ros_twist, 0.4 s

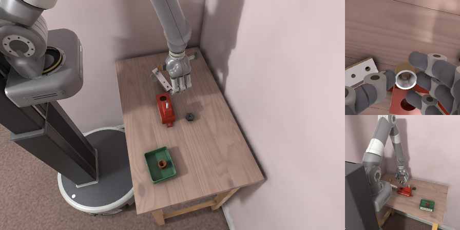R 516 14 93, 1 0 -100, 15 -99 0, 25, tips 0 -21 175, 30 16 176, 0 28 179, -30 17 176. Camera 342 -594 798, 14 54 -83, 97 -25 0

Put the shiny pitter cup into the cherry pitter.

twist: {linear: {x: -0.004, y: -0.002, z: 0.190}, angular: {x: 0.01, y: 0.00, z: -0.70}}
gripper: {position: 0.011}
thumb: {thumb_x: 0.000, thumb_y: -0.008, thumb_z: 0.001}
index: {index_x: 0.000, index_y: 0.006, index_z: 0.002}
middle: {middle_x: 0.000, middle_y: 0.009, middle_z: 0.003}
ring: {ring_x: 0.000, ring_y: 0.005, ring_z: 0.002}
